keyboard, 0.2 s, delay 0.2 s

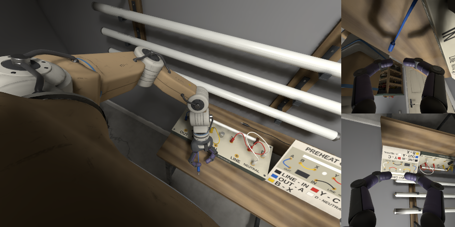R 477 437 -99, 23 77 60, -93 0 36, 25, tips 0 -21 130, 0 21 131. L 140 641 208, 16 89 -44, 94 0 34, 21, tips 0 19 130, 0 -18 131. Base. Head 46 53. Camera 1448, 0 80 60, 100 0 0

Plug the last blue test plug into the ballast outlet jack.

L> a7 f14 s2 k3 q4 l1 z8
